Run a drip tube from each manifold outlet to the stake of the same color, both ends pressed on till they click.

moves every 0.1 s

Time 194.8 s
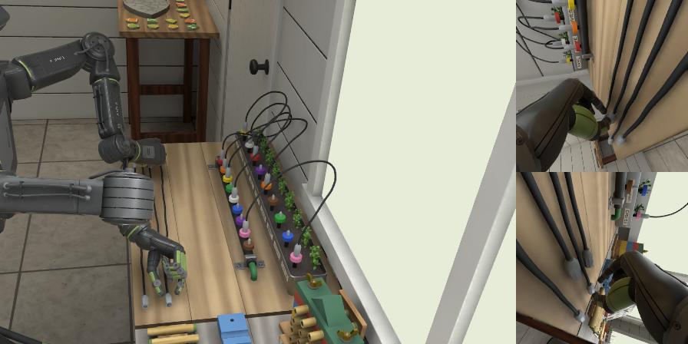C532 R469730486520561424597500525010t515529624i515564626m506544574r490540566l478539560e454651458 L439729617481562577403500476000t516464622i516444623m506457573r490460565l478461558e398652630

R499508499 L501507500t500500501i500499500l501500500e499512501
R499506499 L501504500t500505502i499493502l501500501e500507500
R500505499 L501504501t501503501e501504499
R500504500e500501504 L501506502t503503501e501504499
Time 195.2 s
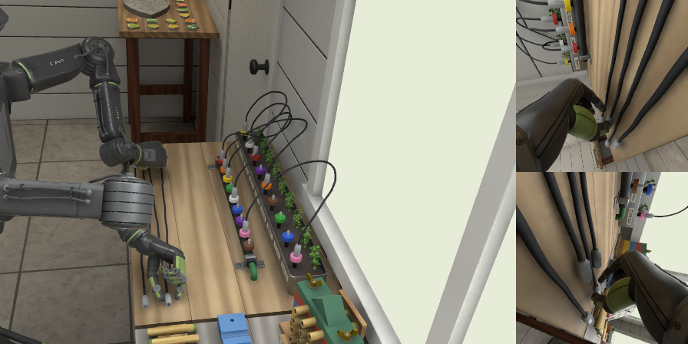C532 R469732486520562424597500525010t515529624i515564626m506544574r490540566l478539560e454653458 L440731617481561577403500476008t511470624i516438625m506456574r490460566l479461559e399655630

R500503500 L500507502t504501501e502502499
Lt507500501e502502498
hold
Rt501500500 Lt510497501
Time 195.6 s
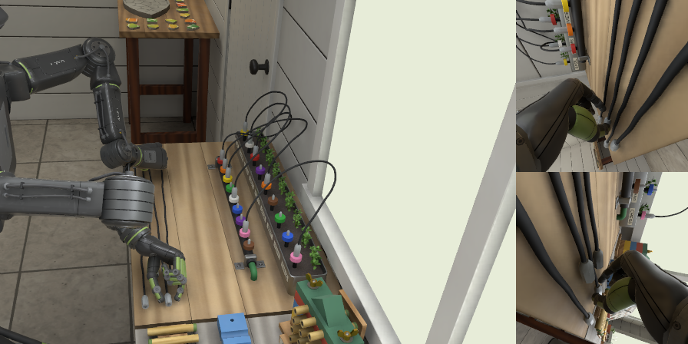C532 R469733486520562424597500525010t514529624i515564625m506544574r490540566l478539560e454653459 L440732617481561577403500476011t509473624i515437625m506456574r490460566l479461559e399655630

Ri500501500 Lt511496500
Lt512494500
Rt502500500 Lt512493499
Ri500502500 L499502502t513491499
